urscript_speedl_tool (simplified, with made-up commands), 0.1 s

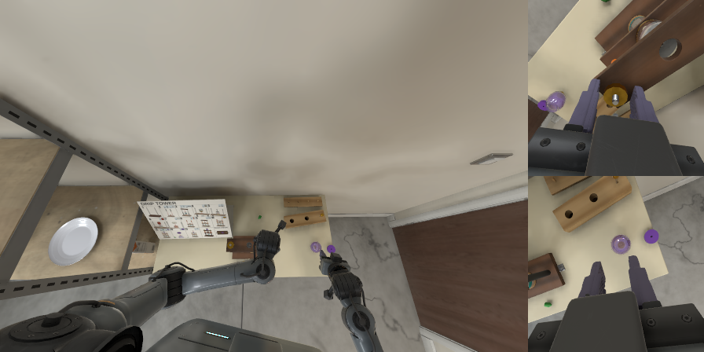R 266 815 -2, 8 91 41, 98 0 -19, 33. L 14 818 39, 0 100 1, -63 0 77, 42. Base. Head 11 66. Camera 1083, 0 91 41, 100 0 0

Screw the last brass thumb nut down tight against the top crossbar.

right: speedl(in_tool([0.000, 0.000, 0.000, 0.00, 0.00, 0.00]), a=5)
right: rq_move(165)
left: speedl(in_tool([0.000, 0.000, 0.000, 0.00, 0.00, 0.00]), a=5)
left: rq_move(250)
set_base([0.000, 0.000, 0.00])
set_head([0.00, 0.00])
